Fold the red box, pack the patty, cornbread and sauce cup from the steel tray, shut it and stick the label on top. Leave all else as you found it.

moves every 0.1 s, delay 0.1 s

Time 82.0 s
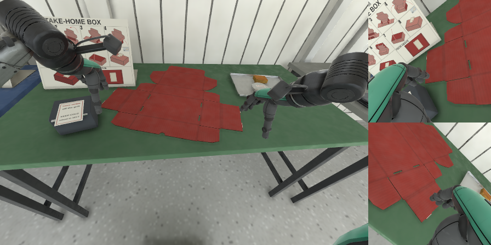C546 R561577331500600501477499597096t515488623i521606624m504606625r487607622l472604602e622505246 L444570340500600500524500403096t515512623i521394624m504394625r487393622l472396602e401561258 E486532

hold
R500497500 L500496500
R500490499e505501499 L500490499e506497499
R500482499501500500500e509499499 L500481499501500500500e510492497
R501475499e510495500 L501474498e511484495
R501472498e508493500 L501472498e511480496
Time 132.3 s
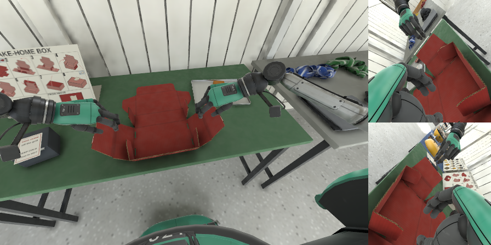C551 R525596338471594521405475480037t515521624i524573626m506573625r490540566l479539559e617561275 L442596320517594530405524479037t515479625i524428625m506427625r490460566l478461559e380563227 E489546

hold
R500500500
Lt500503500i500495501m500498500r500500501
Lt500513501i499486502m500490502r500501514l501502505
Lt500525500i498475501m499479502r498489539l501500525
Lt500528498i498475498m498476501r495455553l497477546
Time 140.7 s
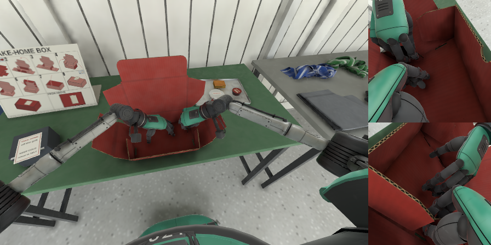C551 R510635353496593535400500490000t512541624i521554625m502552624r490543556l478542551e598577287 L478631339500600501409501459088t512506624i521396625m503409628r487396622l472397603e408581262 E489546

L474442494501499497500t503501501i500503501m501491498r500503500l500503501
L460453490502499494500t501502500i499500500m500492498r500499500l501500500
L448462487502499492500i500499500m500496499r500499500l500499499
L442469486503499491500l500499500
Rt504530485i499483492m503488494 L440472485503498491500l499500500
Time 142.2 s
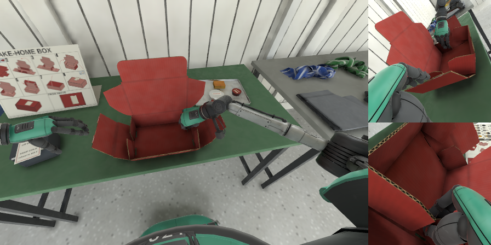C551 R510635353496593535400500490000t511541624i518554625m501552624r490543556l478542551e597578287 L406615316533592521421539452096t515510624i521397625m504395625r487395622l473399604e380565217 E489546

L522520503497497501500
L527504503494494502500
L528496502493492503500
L528495501493491503500
L528493500493488503500
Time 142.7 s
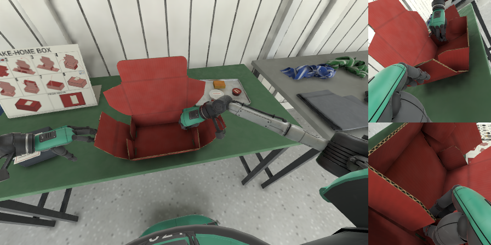C551 R510635353496593535400500490000t511541623i518554625m501552624r490543556l478542551e597578287 L416621316530594516424534444096t515510624i521397625m504395625r487395622l473400604e380564217 E489546

L528491499493485503500
L527489498493483503500
R502506501 L527488498493482503500i500498499
R502508501 L527490499496481501500
R502511500t503529485i501482491 L527493499498479500500i500497499
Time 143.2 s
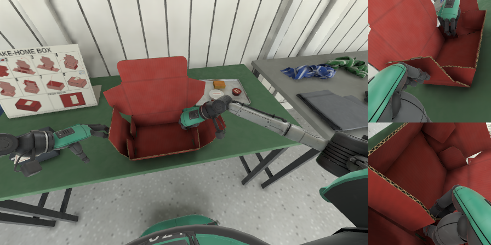C551 R510635353496593535400500490000t511541623i518554625m501552624r490543556l478542551e597578287 L432616315520597511443520420096t515510624i521399626m504395625r487395622l473400604e377554216 E489546

R502514499 L528495498499479500500i500494498
R502516499 L527495498500479500500
R502518498i495485493m504491496 L526497501503479501500i501495498
R502520498t508532484i495488494m503490494 L525501502506479502500i501495498
R502520498 L524503503508479502500i502496498
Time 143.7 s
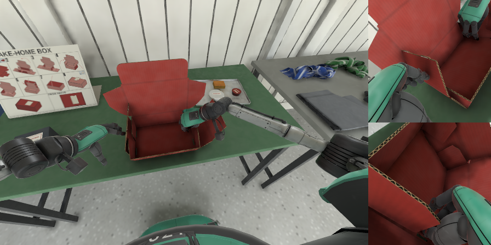C550 R510636354496593537400499491000t511539624i523552624m505551624r490544555l478542551e597578287 L445614315514597519476522406096t515510624i520397625m504395625r487395622l473400604e381566217 E489546

L524504504508480503500i502495498
L525506505507480504500
R503519498 L526509505507480504500i502495498
R503515498 L526512506508481504500e550549505
R503511499 L525513506507482505500t500498501i502499500m500503500r500503500l499499499e549540506
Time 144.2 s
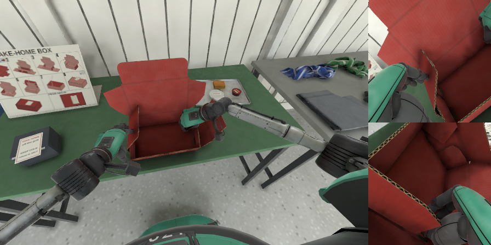C550 R510636354496593537400500491000t512539624i525552624m503550623r490544555l478542551e597578287 L457615316500593537509536407096t515510624i520396625m504395625r487395622l473400604e401593217 E489546

R502506500 L518510506504488504500t500494502i501501501m500502501
R502503500 L509506504501495502500t500488503i501505502m500503501r500505500l499500500
R501502500 L501504504t501479503i500511503m500504500
L499503503499499501500t501478502i500513503m500505500r500504500l500499500
L499504503t500490501i500507502m500502500r500502500
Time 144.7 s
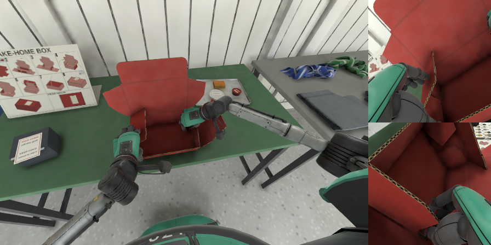C551 R510636353497593536400500490000t512539624i525552624m503551623r490544555l478542551e597578287 L463617318490590542521543412081t515496627i520400626m504400626r487400622l472402606e411600218 E489546

L500504503499499501500t500503499i500503501r500503500l500501500
L500503504499499501500t500509499i501500500r500503500l500502501
L500503504499498501500t500507499i501500500
L500504503t500502500i501501500
L500504503499499501500t500498500m500501500
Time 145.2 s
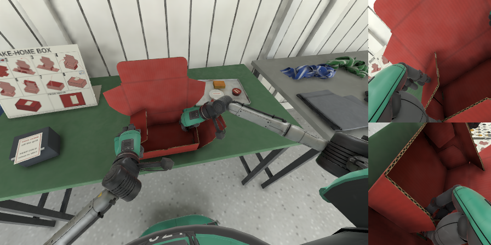C551 R510636353497593535400500490000t512539624i525552624m503551623r490544556l478542551e597578287 L463618319488590542522544413078t515496626i520404627m504401626r487404622l472403606e413601219 E489546

L500503503499499501500t500496500i500501500
L500503503499499501500t500495500
L500503503499499501500t501495500i500499500m500501500
L500504503499499501500t501494500i501500500m500502500
L499505504499499501500t501493500i501501500
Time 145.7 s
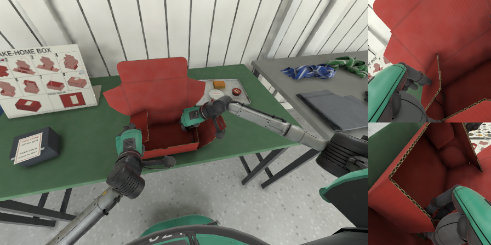C551 R510636353497593535400500490000t512539624i525552624m503551623r490544556l478542551e597578287 L463618320486590542523544413073t514493626i520408628m504402626r487404622l472404606e414602220 E489546

L499505504t501493500i501503500m500502500r500501500
L496507503499498501500t501493500i500504500m500503500r500502500l500502501
L492509502499497501500t501493499i500505499r500503500
L487510500498496502500m500503499l500502501
L485510499498495502500t500494499i500506500m500503500r500503500l500503501
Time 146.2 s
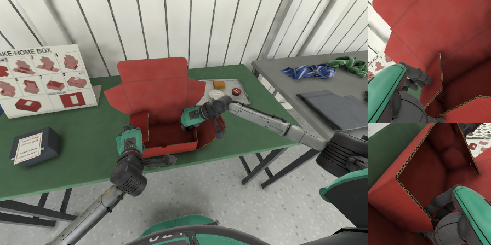C551 R510636353497594535400500490000t512539624i525552624m503551623r490544556l478542551e597578287 L461620322484589542525545414065t515487626i521408627m504406626r488406622l472405607e415602221 E489546

Rt506531485m502488494 L487511499497496501500t500493498i500509499m500507499r500507500l500506502
L492512499495498500500t500495499r500508500l500507502
Lt500500499i500507499r500508500l500507501
L497507500t499499500i500506500m500506500r500507500l500507500
L498506500i500506500r500505500
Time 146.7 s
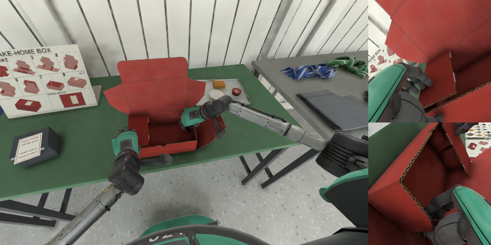C551 R510636353497593535400500491000t513539624i525552624m506551624r490544556l478542551e597578287 L457623321481590538529542414057t516483624i521413625m504410625r488416622l473415610e414602220 E489546

Lm500507501
Lt500497500r500502500l500501500
Li500505500m500507500
Rt505527488i496490496m499489494 Lt500496499r500502500l500501500
R500503499t502512496i498496498m500495497
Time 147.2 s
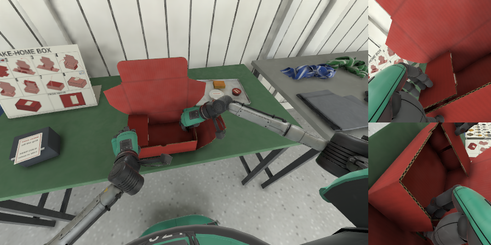C551 R510636353497593535400500491000t513539624i525552624m506551624r490544556l478542551e597578287 L457623321480590538529543414055t516484625i521416625m504411625r488420622l472419609e414602220 E489546

R500501499t500499500i501500500m500501500 Lm500507500l500501500
R500500499t500499500i501501500 Lt500497500
R500499499i500499500 Lt500499500i500503500r500502500
R501498500i500501500 Lt499500500i500502500m500506500
R502497501t501500500i500502500m500501500 Lt500501500
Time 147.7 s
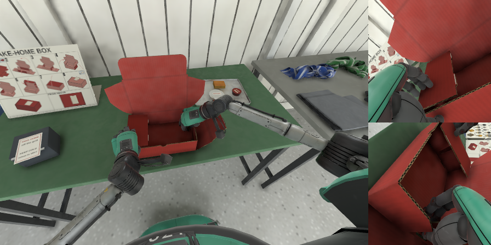C551 R510635353497594535400500490002t512536624i526554625m506552624r490543556l478542551e597577287 L457623321480590538528543414055t516484624i521417625m504411625r487420622l472419609e414602220 E489546

R501496501t501494500i500508500m500510500r500499502l500499501 Li500501500
R501495500t502497500i499504501m500507501r500500503l500500503 Lt500501500
R502489498t502494500i499506501m500508501r500498505l501498505
R503482496501500500500t502499500i499502501m500502501r500499504l500499503
R504477494t501494500i499508500m500507500r500498506l501498504 Lt500498500i500502500
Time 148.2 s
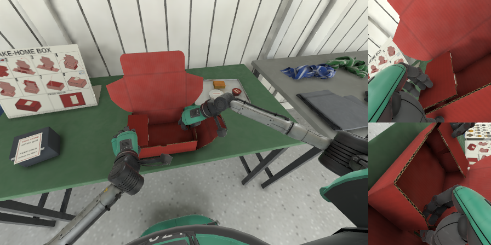C551 R511631352497594534400500490014t514531624i525560626m506561625r490542560l478541555e600575286 L457623321480590538528543414056t515486624i521417625m504412625r487420622l472420609e414602220 E489546

R504476493501500500500t501500500i499502500m500501500r500498504 Lt500497500
R505475493501500500500t500495500i499506500m500506500l501499503 Li500503500
R507476494501500500500t500499500i500501500m500501500r500500502
R510473495498501502500t500493500i500507500m500507500 Lt500498500i500502500
R515469497494503504500t500499500i500501500m500501500l500500501 Lt500499500
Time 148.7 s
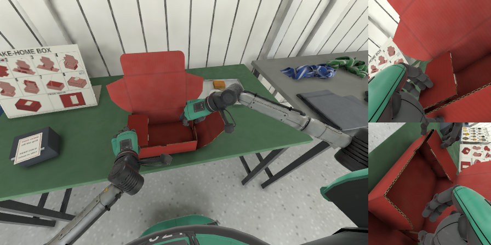C551 R514618349496593537400500491024t515527624i524566626m506566625r490540565l479539559e606570285 L457623321480590538528543414056t515485624i521417625m504412625r487420622l472420609e414602220 E489546

R522466500489505506500t500494500i500506500m500506500
R529463503485506508500t500499500i500501500m500501500
R535466504484506509500t500494500i500506500m500506500
R539472503485505509500t500499500i500501500m500501500
R543482502488504508500t500494500i500506500m500506500
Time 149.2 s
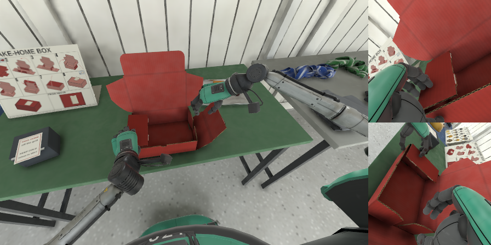C551 R528601348486598517401486501036t515521624i524573626m506573625r490540566l478539560e614561280 L457623321480590538528543414056t515485624i521417625m504412625r487420622l472420609e414602220 E489546

R546490500491503507500t500499500i500501500m500501500
R548497499493503506500t500494500i500506500m500506500e518479480
R549501498494503505500t500490500i500509500m500509500e516477481
R544503498496502504500t500489500i500511500m500511500
R534502499497501504500
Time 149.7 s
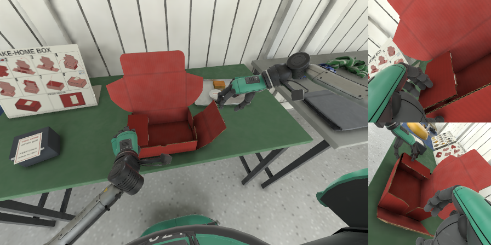C551 R552597347475597505404475510054t515513625i524581626m506581625r490540566l478539560e623550270 L457623321480590538528543414056t515485624i521417625m504412625r487420622l472420609e414602220 E489546

R519502500
R507501500
hold
hold
hold
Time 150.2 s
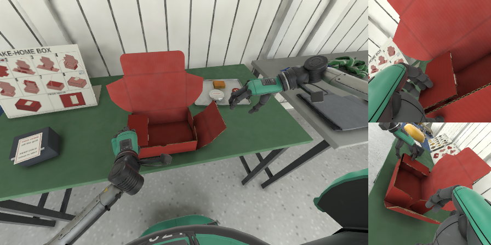C551 R559597346473596504404472510064t515508624i524587626m506587625r490540566l478539560e624549268 L457623321480590538528543414056t515485624i521417625m504412625r487420622l472420609e414602220 E489546

hold
hold
R499501501
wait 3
Rt500499500
Rt500496500i499504500m500502500r500499503
Rt500490501i498509501m499508501r500497518l501498510
Rt501484499i498515499m499515500r498518546l500505533
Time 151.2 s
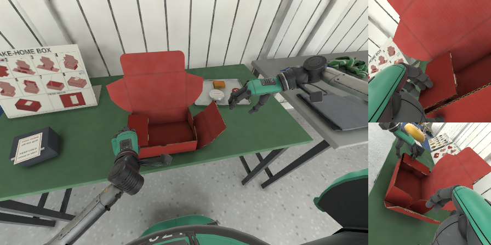C551 R559597346473596504404472510072t514503625i523591626m506589626r490538571l479538562e623549268 L457623321480590538528543414056t515485624i521417625m504412625r487420622l472420609e414602220 E489546

Rt501485498i498514498m498517500r497550552l496534547
Rr498562535l491562533
Rt500495499r500546511
Rr500523500l498530496
Ri500501500r500511498l501510495
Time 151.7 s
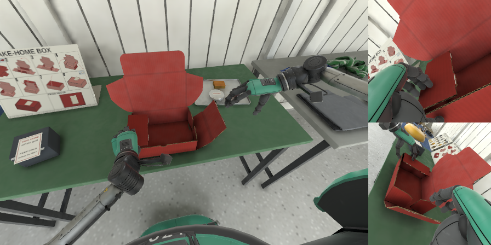C551 R559597346473596504404472510096t515488623i521605624m504606626r488601623l471597606e623549268 L457623321480590538528543414056t515485624i521417625m504412625r487420622l472420609e414602220 E489546

Rl501507496
Rl500504498 L498507499497498499500
L494508499497495499500
L490510498497493499500
Rl500501500 L488513498497491500500
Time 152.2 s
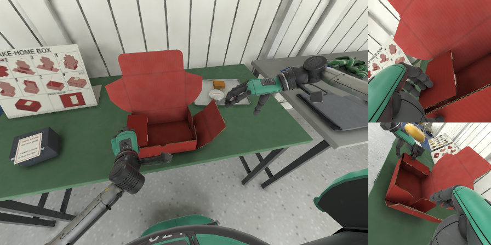C551 R559598346473596504404472510096t515488623i521606624m504606626r488607621l472603603e623549268 L456623321479590538532543415056t515485624i521417625m504412625r487421622l472420609e415603220 E489546

L488515499497492500500t500499500i499502500
Lt500501500
hold
L497513500495498499500t500499500
R499500502 L497513500t500497500i500506501
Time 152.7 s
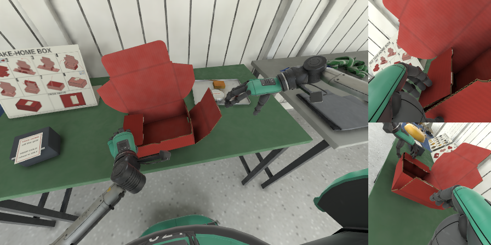C551 R559597347473596504404472510096t515488623i521606624m504606626r488607621l472603603e623549269 L453623321476590538538544419058t515486624i521413625m504412625r487422622l472420609e417603220 E489546

Lt501494500m500506500
Li500508501
Rr500495501 Li500508500
Ri501500500m501500500r500469499l501486505
Ri502500500m502500500r501439476l505455501
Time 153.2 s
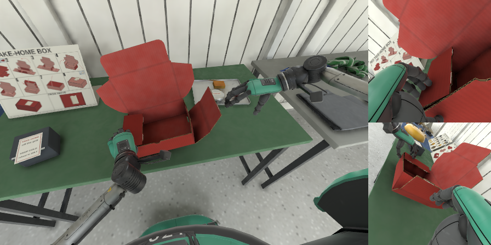C551 R559597347473596504404472510096t515488623i521606624m504606626r488597623l472600605e623549269 L453623321476590538539544419055t515483624i520413625m503412625r487422622l472420609e417604220 E489546

Ri502500500r502443455l507438477
Rr499468451l505453452
Rr500493469l501483456
Rr501499487l500499478
Rl501500496
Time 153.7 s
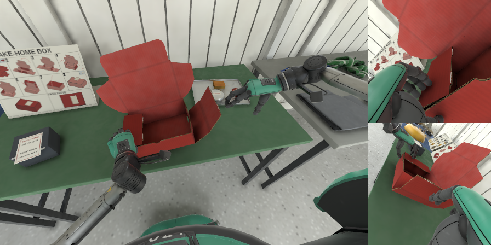C551 R559597347473596504404472510096t515488623i523604625m506606626r489541569l478539562e623549269 L453623321476590537539544419055t515483624i520413625m503412625r487422622l472420609e417604220 E489546

R496500502t500501500i501500500r501500497l501500498 L499512501495501499500t500498500i500507501
R490500502500500499500t500506502i500497501m500497500r501500497l501501498 L501510501495503499500t500499500i500506501
R484499503501500498500t500503501r500500499l500501498 L502508501495504499500t500501500m501505500e494498503
R481499503501499498500t500508502m500498500r500500499 L503507501495505499500i501505500
R481498502502499498500t500502500i500502499r500500501 L504506500496506499500
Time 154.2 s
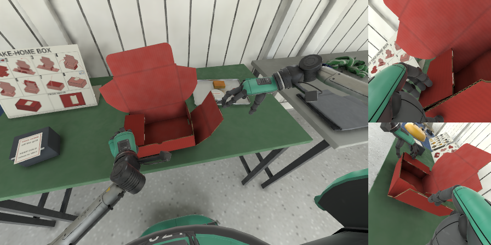C551 R553597347474597505404474510095t515492624i523601626m506603626r490540566l479539560e622551270 L454623321478590538534543417055t515485625i521415626m504413625r487422622l472420609e415603220 E489546

R481498502502499498500t500503500i500498500m500496500 L505506500496507500500
R482498502502499498500t500502500i501498500 L504506500497506499500
R481498502502499498500t500503500i501500499m500496500 L502507500497504499500i500502500
R482499502501500498500t500504500i501499498m500496500 Lt501500500l500501500
R482499502501500498500i500498498m500496500 Lt500501500i500501500
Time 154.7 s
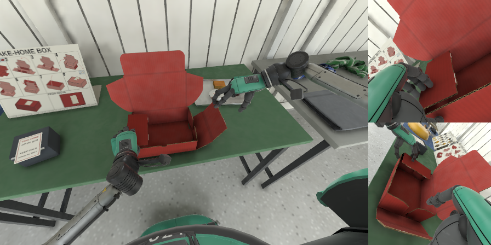C551 R545596348478597507403477507085t515497625i524595627m506599626r490540567l479539560e620554273 L456622321480590539527543414055t515485624i521417625m504414625r487422621l472420609e413602220 E489546

R482500501502499498500t500503500i500501499m500496500 L500507500
R483499502502499498500t500504500i500510499m500496500
R484500502502499498500m500496500
R484501502502499498500t500504500m500495500
R484503502502499498500t500504500m500495500
